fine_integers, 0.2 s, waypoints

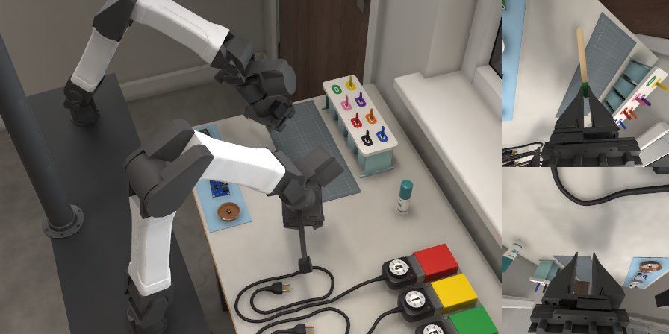R 420 -210 58, 31 40 -86, -90 42 -13, 27. L 449 74 89, 41 -1 -91, 81 46 36, 9. Camera 79 -955 1171, 20 63 -75, 94 -35 -5
41984,-21034,5810,-14499,21905,2244,2688,44870,7353,8948,14346,23568,3030,888

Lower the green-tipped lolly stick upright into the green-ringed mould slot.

42004,-21020,5815,-14495,21892,2249,2686,46965,7946,10971,11501,23078,2802,575
